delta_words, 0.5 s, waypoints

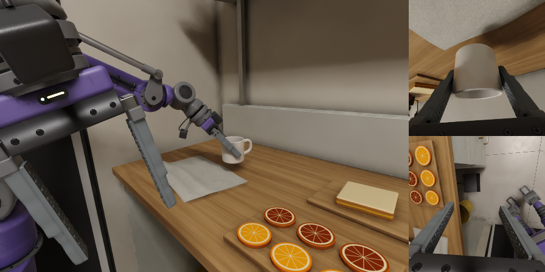R -87 128 190, 23 97 12, -84 26 -48, 80. L 81 229 680, 65 76 4, -6 0 100, 72. Camera 310, -2 25 97, 100 7 0

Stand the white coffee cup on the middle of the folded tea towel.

R right 0 L left 84 down 13 away 18 cw 2 close 10
